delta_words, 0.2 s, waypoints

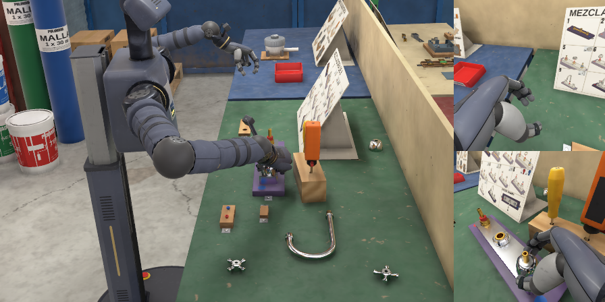R 87 772 1484, -27 77 58, 91 0 42, 43, tips 15 16 124, 24 72 126, 6 75 125, -10 43 55, -22 42 50. L 52 665 2102, 25 87 -43, -86 0 -51, 38, tips 15 -21 124, 23 -74 125, 6 -73 126, -10 -41 66, -21 -39 60. Base. Camera 838, -2 43 90, 100 6 0

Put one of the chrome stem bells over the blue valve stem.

R cw 1 open 10t500493500i500508500m500507500r500499502l501499501 L right 0t501500500r500500499l501500499 B500500500
